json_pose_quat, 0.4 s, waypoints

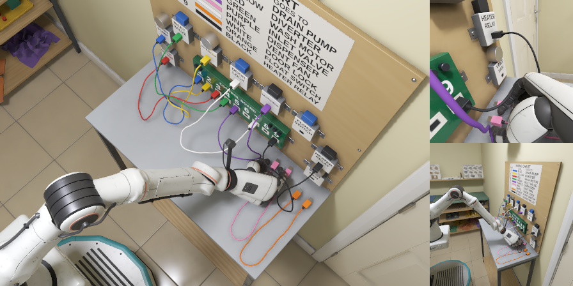R 822 -254 19, 70 13 -70, 17 -99 -2, 15, tips 21 41 176, 22 92 178, 9 61 105, -14 57 94, -30 55 85. Base. Camera 362 -459 1368, 27 27 -92, 69 -72 -1
{"arm": {"position": [0.822, -0.254, 0.019], "rotation": [0.042, -0.919, -0.073, -0.385], "gripper": 0.015, "thumb": [0.021, 0.041, 0.176], "index": [0.022, 0.092, 0.178], "middle": [0.009, 0.061, 0.105], "ring": [-0.014, 0.057, 0.094], "little": [-0.030, 0.055, 0.085]}, "base": [0.000, 0.000, 0.000]}

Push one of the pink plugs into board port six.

{"arm": {"position": [0.821, -0.254, 0.018], "rotation": [0.043, -0.919, -0.073, -0.384], "gripper": 0.005, "thumb": [0.022, 0.047, 0.176], "index": [0.022, 0.083, 0.178], "ring": [-0.014, 0.057, 0.093]}}
